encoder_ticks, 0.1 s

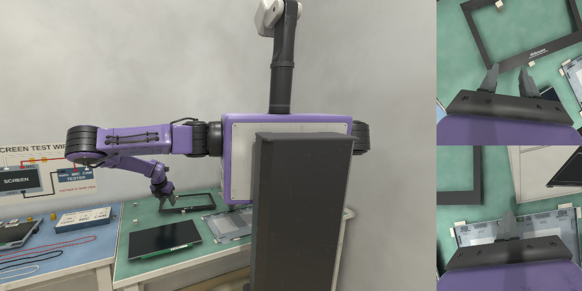R joints 74 5 67 102 16 84 71, 383 96 32, 42 14 -90, 32 -95 0, 0. L joints 82 108 64 128 57 43 -7, 364 401 74, 39 -16 -91, -37 -93 0, 44. Torso joints 818. Base. Camera -531 214 538, 98 -6 -21, -6 -100 1
2888,2102,2812,3210,2228,3009,2852,0,2975,3274,2779,3505,2693,2541,1966,44,818,0,0,2048

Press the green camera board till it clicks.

2943,2216,2832,3298,2318,2956,2741,0,2976,3273,2780,3507,2689,2543,1969,44,818,0,0,2048
